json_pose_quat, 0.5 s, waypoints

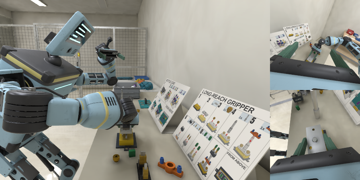R 532 -78 84, -12 75 -65, 99 16 -1, 55. L 440 104 421, 57 -77 -28, -80 -60 3, 110. Base. Camera 632 -780 407, -8 98 -20, 100 8 1
{"right": {"position": [0.532, -0.078, 0.084], "rotation": [0.318, -0.592, -0.691, -0.268], "gripper": 0.055}, "left": {"position": [0.440, 0.104, 0.421], "rotation": [0.277, 0.720, -0.348, 0.533], "gripper": 0.110}, "base": [0.000, 0.000, 0.000]}

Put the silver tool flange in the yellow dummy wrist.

{"right": {"position": [0.533, -0.077, 0.073], "rotation": [0.318, -0.592, -0.690, -0.269], "gripper": 0.045}, "left": {"position": [0.439, 0.104, 0.421]}}
